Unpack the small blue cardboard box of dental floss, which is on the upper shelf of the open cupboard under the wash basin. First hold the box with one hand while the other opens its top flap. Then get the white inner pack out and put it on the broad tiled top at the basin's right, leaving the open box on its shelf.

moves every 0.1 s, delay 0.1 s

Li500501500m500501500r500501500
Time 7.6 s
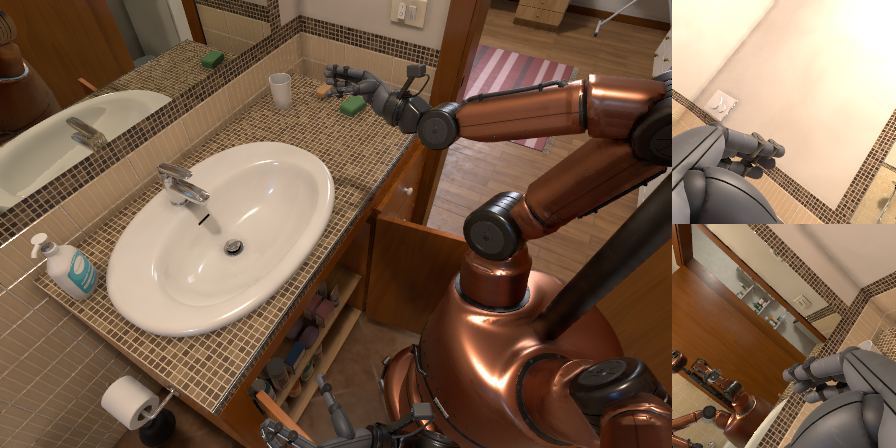C552 R500594404401489501500511599081t513490603i518589604m503590605r489590602e608573345 L485643283434485574568531567080t513510603i518411604m503411605r489410602e557597234

R498503505500498499500 L499500499501500498500
R493508512499494497500t500501500i500499500m500499500r500499500 L497501499503501495500t500499500i500502500r500501500
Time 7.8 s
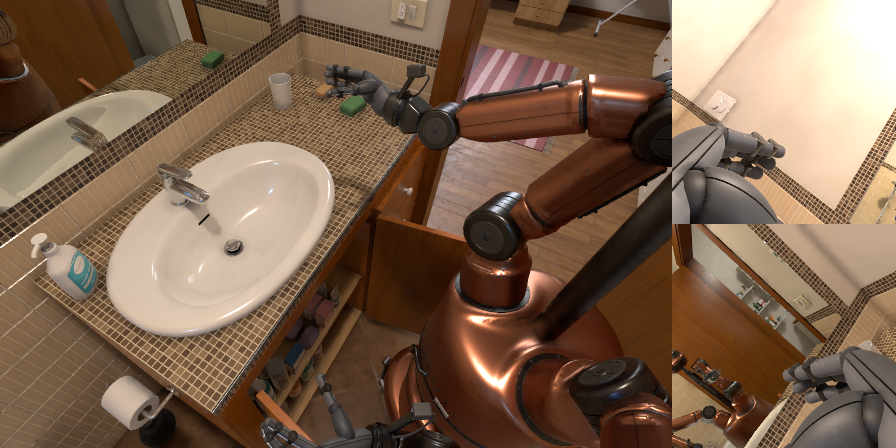C552 R500594404401490500498511599081t513490603i518589604m503590605r489590602e608573347 L485643282434485574568530567080t513510603i518412604m503411605r489411602e557597234

R489517521499490495500t500504501i500498501 L495503499506501491500t500496501i500503501m500501500r500502500
R485527527499486494500t500509502i500495501m500497500 L492504497508501487500t500490503i500505502m500504501
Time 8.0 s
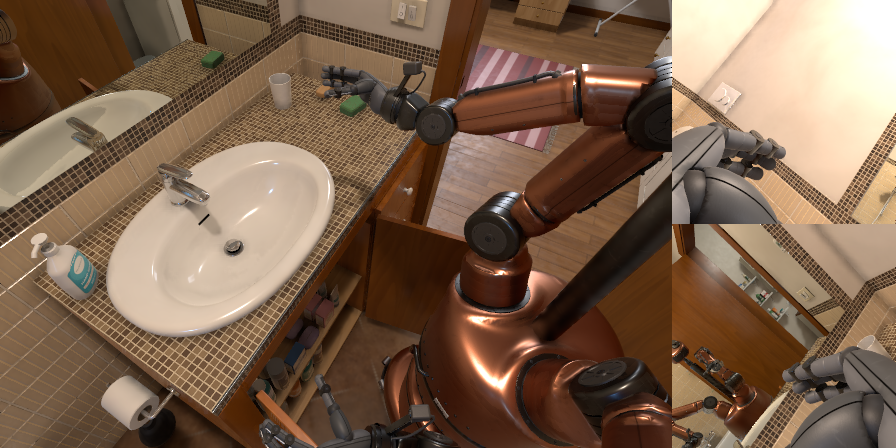C552 R498597408401493492492512599081t513491604i518588605m503589605r489589602e608571358 L484644282434486574570523567080t513509604i518414605m503411605r489412602e559596234

R486538526499484493500t500506502i500497501 L491504496509502485500t500492502m500504500
R491546521499483492500t500502500r500499500 L491504496509502484500t500498501i500501500m500501500r500501500
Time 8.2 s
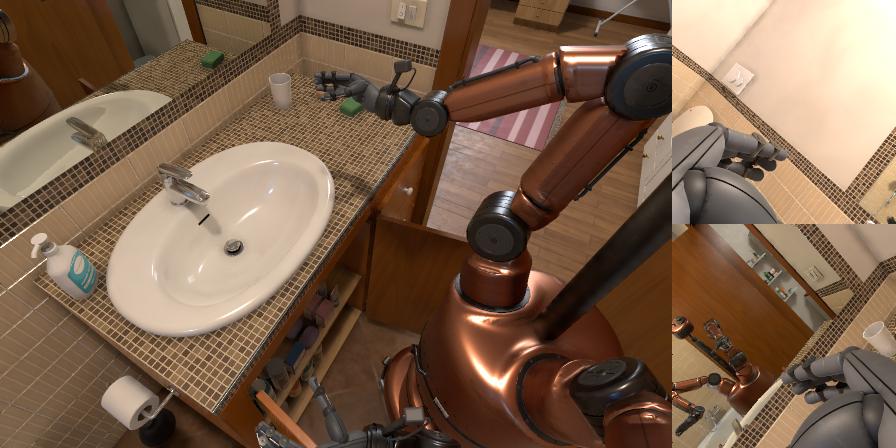C552 R495605414402498480480514597077t513496605i518585605m503587605r489589602e607572373 L482645282434489574573510567075t513503605i518416606m503414606r489413602e561593234

R498550515499484492500t500496499i500502500 L491505495509502484500t500499500r500503500
R505552511499485493500i500501500r500498500 L492504495509502484500t500489501i500505501m500502500r500505500
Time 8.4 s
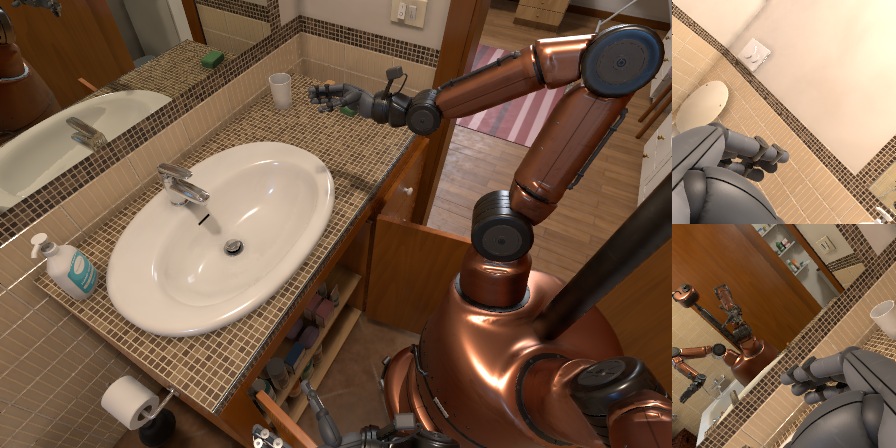C552 R494616417405503468469517594078t513496605i518586605m503587605r490588602e605573384 L480646281434492574575497566074t513503605i518418607m503414605r490414602e564591235

R512553507499486493500e485506529 L492504495510502484500t500501499i500499499m500504500
R518552504499486493500t500499500i500499500m500499500r500498500e481503520 L492504496510501485500t500502499m500504500r500503500
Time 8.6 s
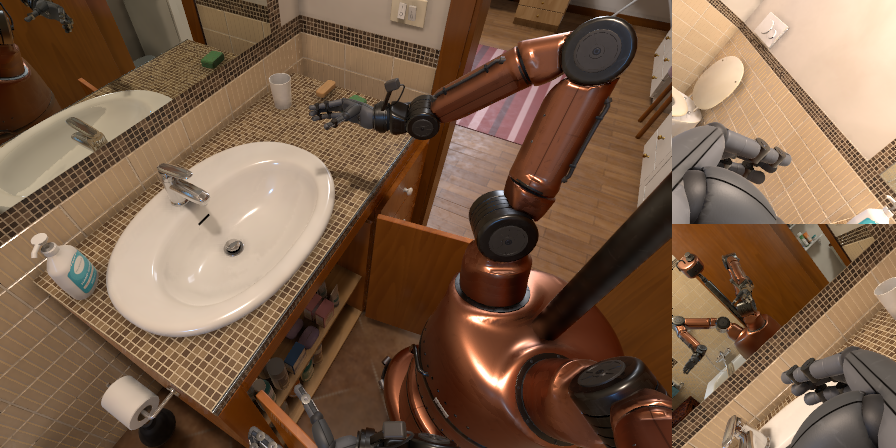C552 R496628418409507458460520590081t513493604i518586605m503587605r490587602e602575391 L478647280434495575575483564065t513497606i517423607m503416605r490417602e567589235

R524549499498485493500 L492505497509501485500i500495498m500504500r500502500
R528546495497485492500t500501500m500499500 L493505498509501484500t500500499i500496498m500503500r500503500
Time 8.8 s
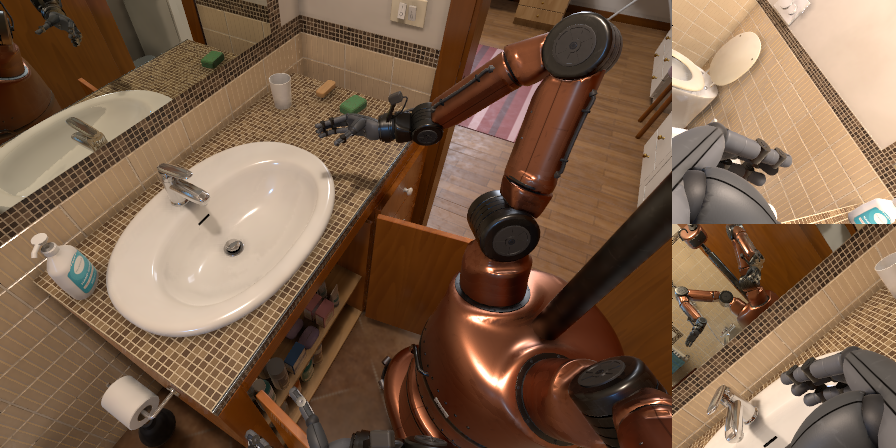C552 R501639418415510448452524584080t513492604i518585605m503586605r490586602e597575395 L476649279434497575572470562068t513501605i517421607m503419605r490419602e569587236

R531543491496485490500m500499500 L493504499509500484500i500496498m500503500
R533540488495485489500t500502500i500499500m500499500r500499500 L493503500509500484500i500494498m500501500r500502500
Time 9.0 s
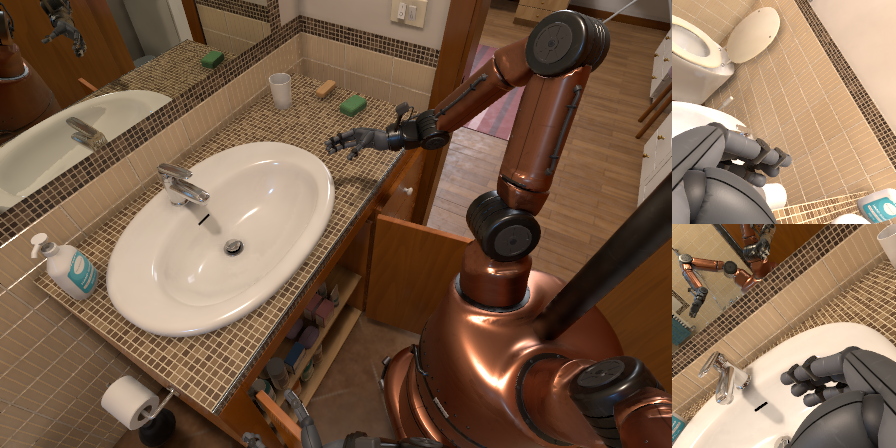C552 R508649415422513439444530578079t513494604i518585605m503585605r490586602e592575396 L475650279434500575568457559067t513500604i517421607m503420605r490420602e571586236

R534537486495485488500t500501500m500499500 L494504501509500484500t500490501i500499500m500503500r500503500
R533535485495486487500t500501500i500499500m500499500 L494504501508499484500t500497500i500497498m500504500r500503500
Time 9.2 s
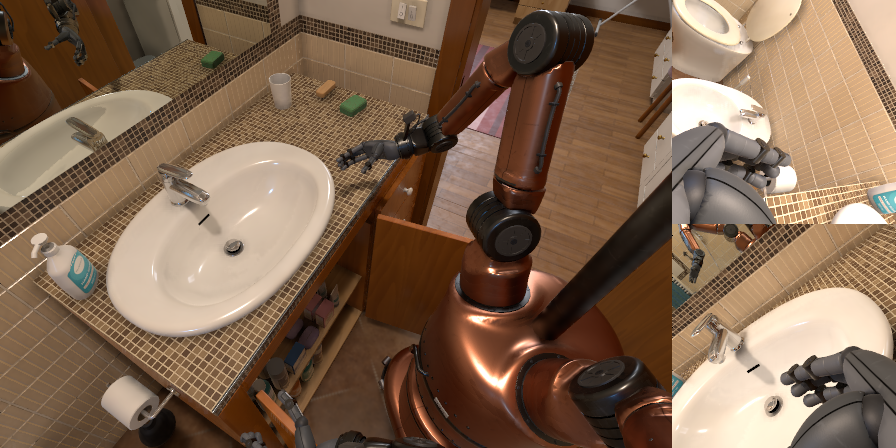C552 R516657412430517430439538570077t513495604i518584605m503585605r490585602e583575397 L473651279435504576562445556065t513498605i517420607m503421605r490422602e572585237

R532535484494488486500m500499500r500499500 L494503501508499484500t500498500i500504498r500503500
R530537484495488485500t500501500i500499500m500499500 L495502500508499484500t500500499m500503500r500503500
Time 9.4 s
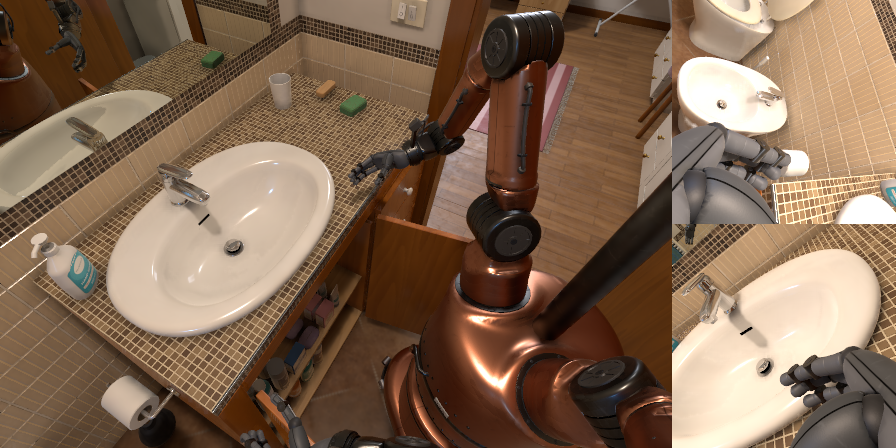C552 R523664408439520423438547562077t513495604i518584605m503584605r490585602e567576397 L472652279435507575554435553060t513496605i517421607m503424605r490424602e572585237

R527540483496489484500m500499500r500499500 L496502499508499484500t500499500i501504498m500503500r500503500
R524543483496489485500t500501500i500499500m500499500r500499500 L498501500507498483500t500493500i500496500m500503500r500503500
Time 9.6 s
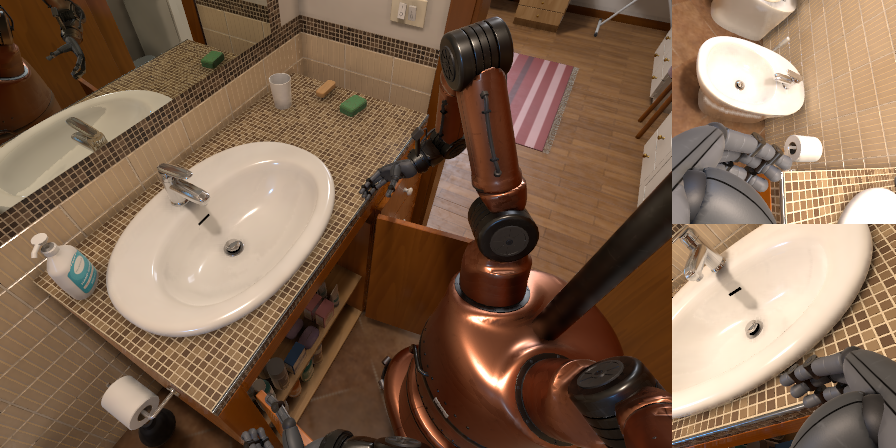C552 R529673404448524418439557555075t513496604i518583605m503584605r490584602e553582399 L471652279435511575545425549057t513495604i517425605m503426605r490425602e572585237

R519545482498490486500m500498500r500499500 L500499500507498483500t501482499i500503501m500507499r500503500
R513548482499491487500t500501500i500499500m500499500r500499500e457540513 L500498500507499484500t500493500i500506500m500502500r500504500
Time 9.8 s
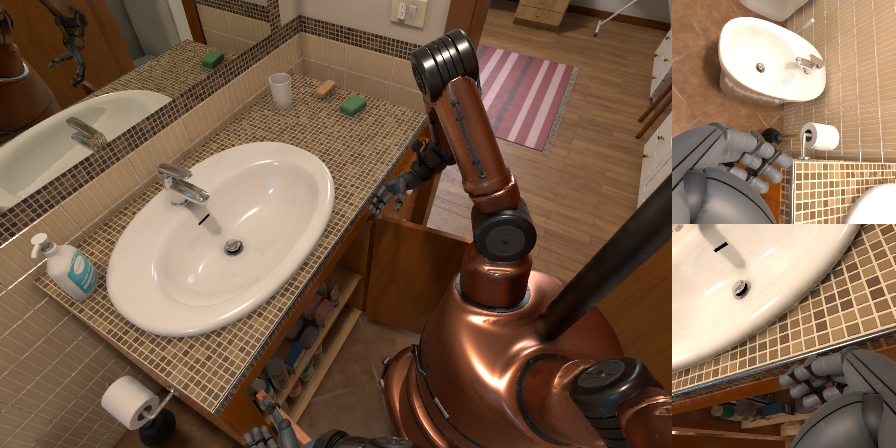C552 R533683400457527414441564549074t513496604i518582605m503583605r490584602e544590403 L471652279436516575534418546050t513488605i517423606m503429605r490427602e573584238

R507550480501491488500m500499500r500498500e459542509 L502497499508499484500t500488498i500513499m500504499
R500551479503492489500t500501500i500499500m500499500r500499500e463540503 L503496499508499483500t499506500i500501499m500501500r500503500
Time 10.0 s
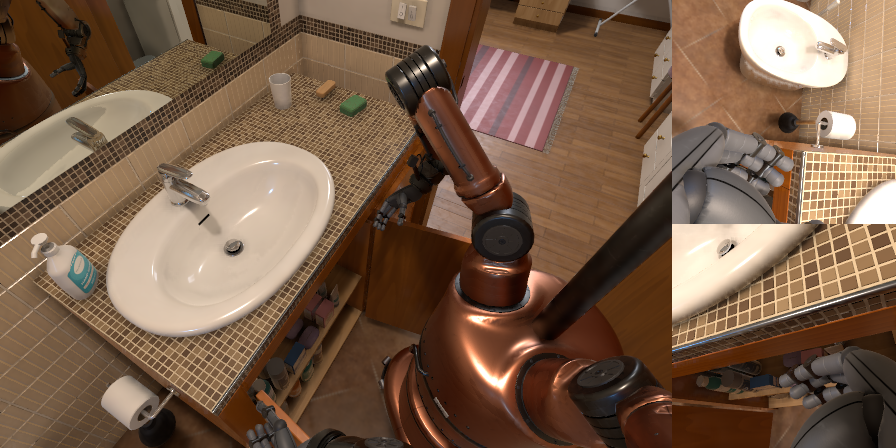C552 R535694396465530411444569546073t513497604i518582605m503583605r490583602e534599406 L471652279437519575523412541040t513483604i517431606m504430605r490430602e573584237

R493549478505494491500r500499500e466536496 L505494499508499484500t500503500i500500499
R488547477507495492500t500501500i500499500m500499500r500499500e467534488 L507494499508499484500t500506501i500502500m500502501r500503500
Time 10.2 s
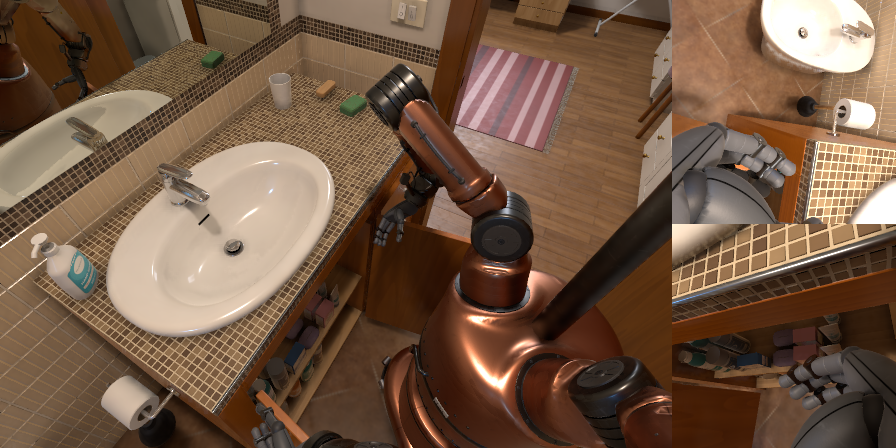C552 R534705391472535411447572545072t513497604i518581605m503582605r490582602e527608406 L472651279439523576511408536042t513485604i517430605m504431605r490431602e572584238

R483544475508496493500t500504500i500498500m500499500e469529480 L509493499508498484500
R478541474510497494500t500501500i500499500m500499500r500499500e471524471 L510492499508498484500t500499500i500501500m500501500r500501500
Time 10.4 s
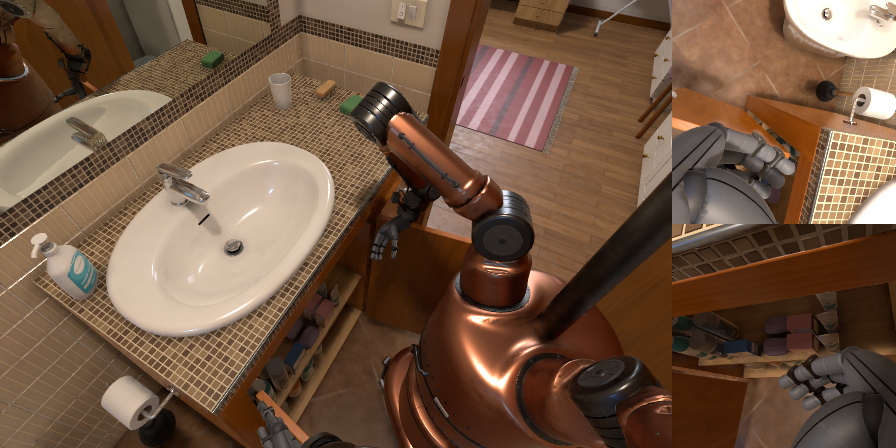C552 R530715386478542412449572547070t513499604i518580605m503581605r490582602e520615402 L474650279441526577499405531041t513487604i517433605m504433606r490433602e572584238

R475539472512498494500t500504500i500498500m500498500r500499500e472519462 L511491498508499483500t500496500i500502500m500501500r500503500
R473536470512499495500t499500500i500499500r500499500e474517456 L512490497507499483500t501486498i500507499m500504499r500504500
